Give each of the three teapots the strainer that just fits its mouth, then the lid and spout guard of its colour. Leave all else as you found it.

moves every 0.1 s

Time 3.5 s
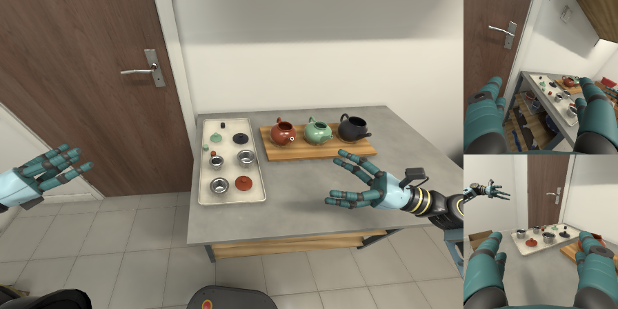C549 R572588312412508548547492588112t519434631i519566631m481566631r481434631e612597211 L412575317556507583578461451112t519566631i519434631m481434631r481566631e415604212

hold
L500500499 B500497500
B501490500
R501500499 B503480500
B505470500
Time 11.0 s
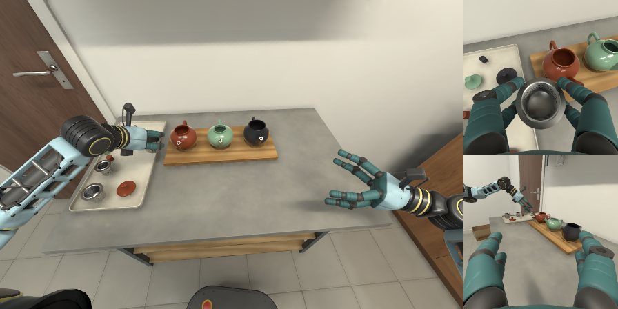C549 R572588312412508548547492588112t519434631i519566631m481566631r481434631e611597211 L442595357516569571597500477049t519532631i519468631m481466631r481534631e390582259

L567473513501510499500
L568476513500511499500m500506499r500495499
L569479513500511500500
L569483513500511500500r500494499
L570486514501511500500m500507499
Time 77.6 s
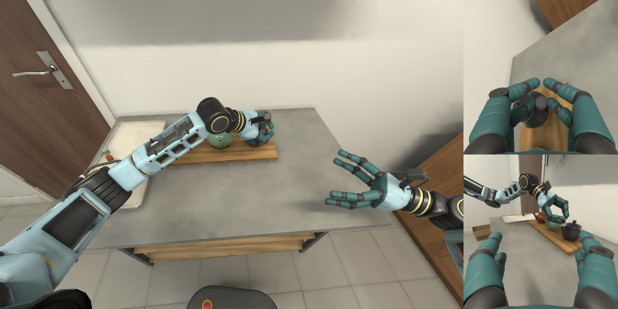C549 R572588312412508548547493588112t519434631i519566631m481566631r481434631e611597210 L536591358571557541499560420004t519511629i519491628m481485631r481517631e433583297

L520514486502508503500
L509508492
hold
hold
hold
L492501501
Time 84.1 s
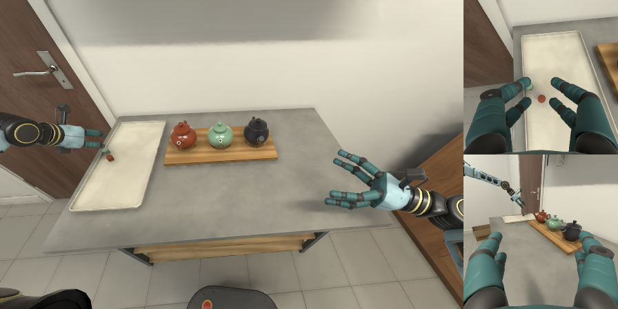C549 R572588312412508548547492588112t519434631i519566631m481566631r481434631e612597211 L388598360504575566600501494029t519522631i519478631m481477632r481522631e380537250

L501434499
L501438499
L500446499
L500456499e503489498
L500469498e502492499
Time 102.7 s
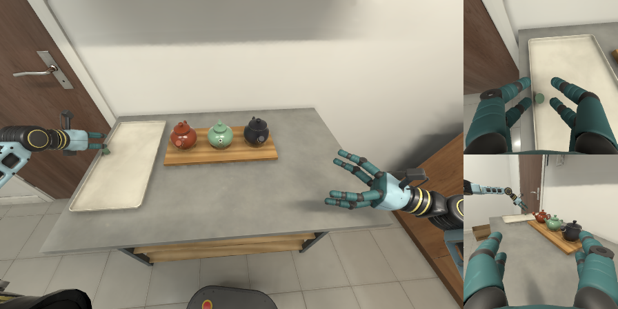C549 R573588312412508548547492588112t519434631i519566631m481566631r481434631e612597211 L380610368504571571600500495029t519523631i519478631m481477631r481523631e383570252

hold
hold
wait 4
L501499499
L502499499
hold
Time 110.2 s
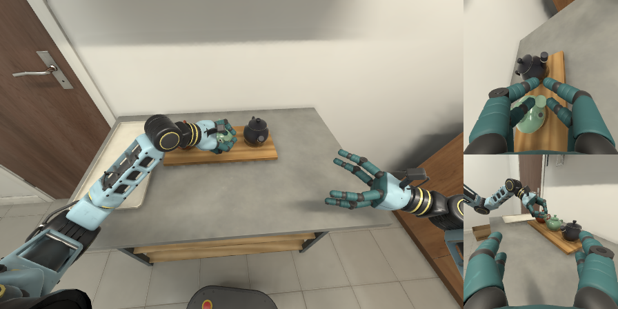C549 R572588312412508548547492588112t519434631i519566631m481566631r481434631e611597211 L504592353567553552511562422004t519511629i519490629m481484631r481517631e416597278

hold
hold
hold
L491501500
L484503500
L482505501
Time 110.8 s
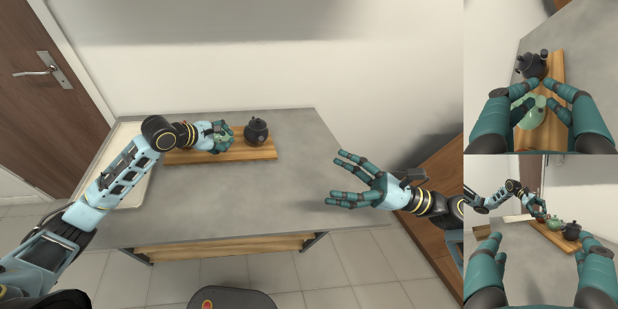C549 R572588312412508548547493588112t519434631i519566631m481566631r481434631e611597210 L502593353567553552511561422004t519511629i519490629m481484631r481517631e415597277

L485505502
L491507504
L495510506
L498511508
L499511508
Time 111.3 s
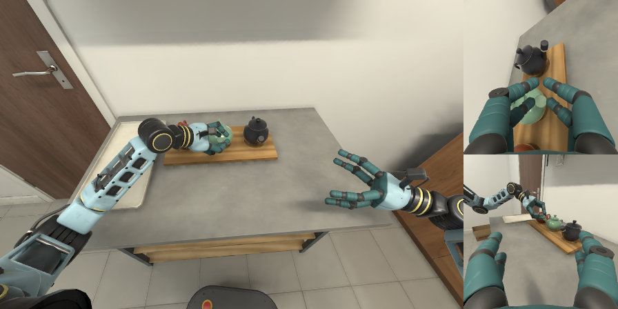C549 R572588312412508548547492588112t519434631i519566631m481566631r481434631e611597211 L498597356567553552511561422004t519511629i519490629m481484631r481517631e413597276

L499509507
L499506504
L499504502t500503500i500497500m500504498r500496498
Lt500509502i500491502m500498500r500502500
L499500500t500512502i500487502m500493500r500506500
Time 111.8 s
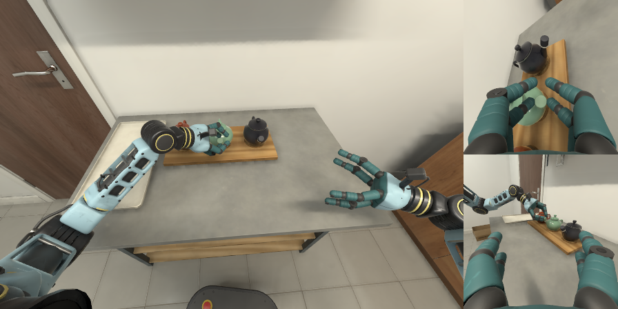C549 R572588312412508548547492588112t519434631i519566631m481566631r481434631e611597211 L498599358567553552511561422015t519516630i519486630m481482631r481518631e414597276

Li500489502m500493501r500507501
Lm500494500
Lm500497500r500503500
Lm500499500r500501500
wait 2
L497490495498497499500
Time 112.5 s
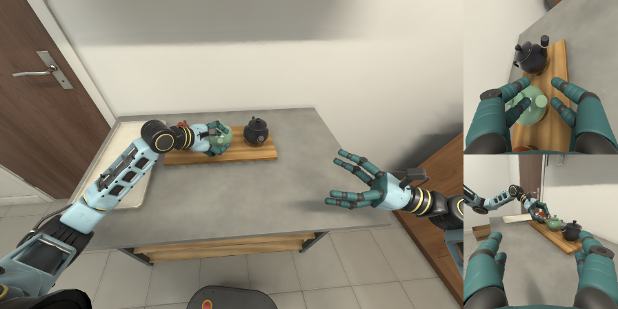C549 R572588312412508548547492588112t519434631i519566631m481566631r481434631e611597211 L498599358567553552511562422030t519523631i519477631m481476631r481524631e414597276

L494480491496495497500t500506500i500494500m500495500r500505500
L488472489492490495500t500515500i500485500m500486500r500514500
L483471489489487494500
L478474491486485492500
L474477493485484492500
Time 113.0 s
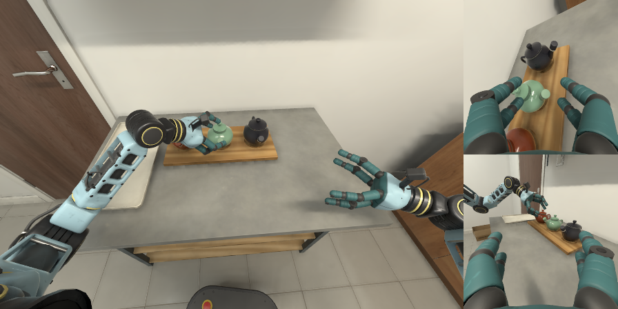C549 R572588312412508548547492588112t519434631i519566631m481566631r481434631e611597211 L492589354563555554527550418058t519537631i519463631m481463631r481536631e412596276

L472481495485483491500r500502500
L472483496485483492500
L471485497485483492500
L471485498485483492500
L470485498485483492500
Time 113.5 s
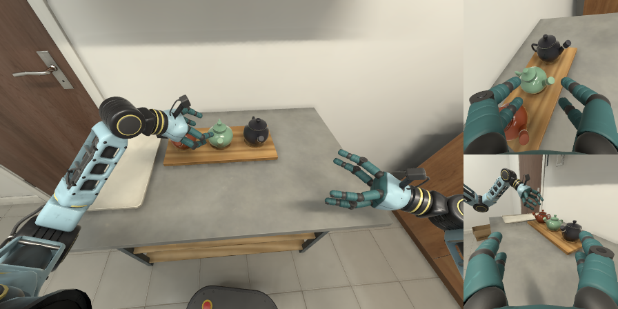C549 R572588312412508548547492588112t519434631i519566631m481566631r481434631e611597211 L481583353557560556551528419059t519538631i519462631m481463631r481538631e409594275

L469486498485483492500
L468486498485483492500
L467485497485483492500
L469485497486484492500
L473486496488487494500
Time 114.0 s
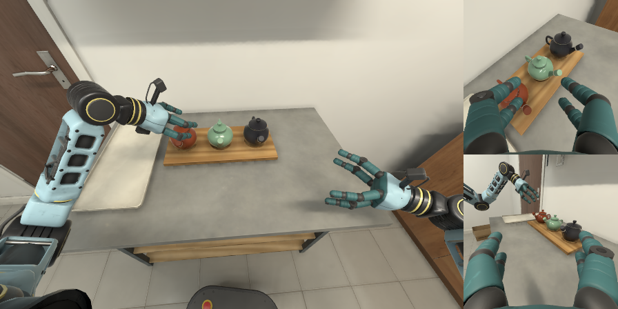C549 R572588312412508548547492588112t519434631i519566631m481566631r481434631e611597211 L468577353551566556570505429059t519538631i519462631m481462631r481538631e407592275

L481491497492491496500
hold
hold
hold
hold
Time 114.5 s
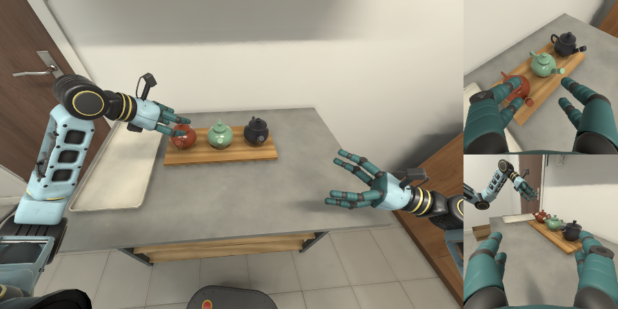C549 R572588312412508548547492588112t519434631i519566631m481566631r481434631e611597211 L465576352549567555575500433059t519538631i519462631m481462631r481538631e406590276

L500499499
hold
hold
hold
hold
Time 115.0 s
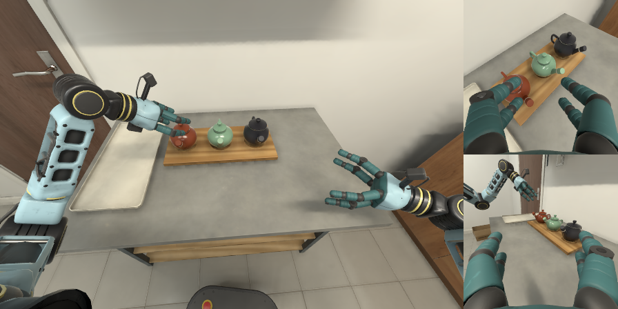C549 R572588312412508548547492588112t519434631i519566631m481566631r481434631e611597211 L465576352549567555575500433059t519538631i519462631m481462631r481538631e406590276

done
